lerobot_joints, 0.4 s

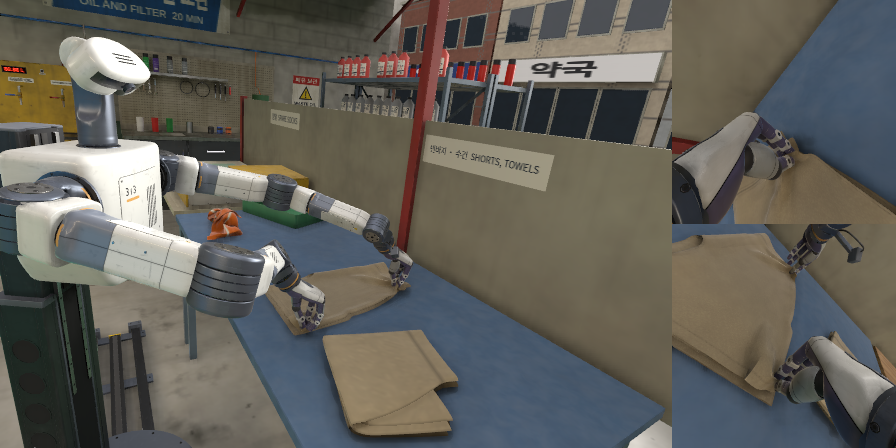R joints 84 15 -107 103 -139 61 -105, 501 69 27, 2 -4 -100, 86 51 0, 0, tips 13 38 125, 21 51 126, 2 49 126, -13 47 122, -27 49 110. L joints 78 27 -93 41 -124 53 -133, 776 348 29, -5 13 -99, -94 -35 0, 0, tips 15 -38 125, 22 -52 126, 6 -52 127, -13 -47 121, -27 -49 110. Torso joints 662. Base. Camera 550 -807 580, 1 95 -30, 100 2 8
{"right_j1.pos": 83.6, "right_j2.pos": 14.9, "right_j3.pos": -107.4, "right_j4.pos": 103.4, "right_j5.pos": -138.9, "right_j6.pos": 61.1, "right_j7.pos": -105.1, "right_grip.pos": 0, "right_thumb_x.pos": 13.3, "right_thumb_y.pos": 38.1, "right_thumb_z.pos": 124.9, "right_index_x.pos": 21.4, "right_index_y.pos": 50.9, "right_index_z.pos": 125.8, "right_middle_x.pos": 2.4, "right_middle_y.pos": 49.0, "right_middle_z.pos": 125.9, "right_ring_x.pos": -12.5, "right_ring_y.pos": 47.0, "right_ring_z.pos": 122.0, "right_little_x.pos": -27.2, "right_little_y.pos": 49.4, "right_little_z.pos": 109.5, "left_j1.pos": 78.4, "left_j2.pos": 26.7, "left_j3.pos": -93.1, "left_j4.pos": 41.0, "left_j5.pos": -123.6, "left_j6.pos": 53.3, "left_j7.pos": -132.7, "left_grip.pos": 0, "left_thumb_x.pos": 15.2, "left_thumb_y.pos": -38.3, "left_thumb_z.pos": 124.9, "left_index_x.pos": 22.1, "left_index_y.pos": -51.9, "left_index_z.pos": 126.0, "left_middle_x.pos": 6.4, "left_middle_y.pos": -51.9, "left_middle_z.pos": 126.6, "left_ring_x.pos": -12.6, "left_ring_y.pos": -47.3, "left_ring_z.pos": 121.5, "left_little_x.pos": -27.2, "left_little_y.pos": -48.6, "left_little_z.pos": 109.6, "t1.pos": 661.6, "forward.pos": 0.0, "left.pos": 0.0, "turn_left.pos": 0.0}

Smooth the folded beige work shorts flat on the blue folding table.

{"right_j1.pos": 83.5, "right_j2.pos": 14.9, "right_j3.pos": -107.5, "right_j4.pos": 103.3, "right_j5.pos": -139.1, "right_j6.pos": 61.0, "right_j7.pos": -105.1, "right_grip.pos": 0, "right_thumb_x.pos": 20.0, "right_thumb_y.pos": 78.4, "right_thumb_z.pos": 103.3, "right_index_x.pos": 17.6, "right_index_y.pos": 27.1, "right_index_z.pos": 113.6, "right_middle_x.pos": 4.7, "right_middle_y.pos": 36.6, "right_middle_z.pos": 118.9, "right_ring_x.pos": -12.5, "right_ring_y.pos": 47.4, "right_ring_z.pos": 122.0, "right_little_x.pos": -27.1, "right_little_y.pos": 49.8, "right_little_z.pos": 109.5, "left_j1.pos": 78.1, "left_j2.pos": 26.5, "left_j3.pos": -93.1, "left_j4.pos": 40.6, "left_j5.pos": -123.6, "left_j6.pos": 53.1, "left_j7.pos": -132.8, "left_grip.pos": 0, "left_thumb_x.pos": 20.1, "left_thumb_y.pos": -77.4, "left_thumb_z.pos": 103.5, "left_index_x.pos": 18.5, "left_index_y.pos": -29.9, "left_index_z.pos": 114.8, "left_middle_x.pos": 4.9, "left_middle_y.pos": -38.0, "left_middle_z.pos": 118.8, "left_ring_x.pos": -12.6, "left_ring_y.pos": -48.0, "left_ring_z.pos": 121.9, "left_little_x.pos": -27.1, "left_little_y.pos": -48.6, "left_little_z.pos": 109.6, "t1.pos": 661.5, "forward.pos": -0.1, "left.pos": 0.1, "turn_left.pos": 0.0}
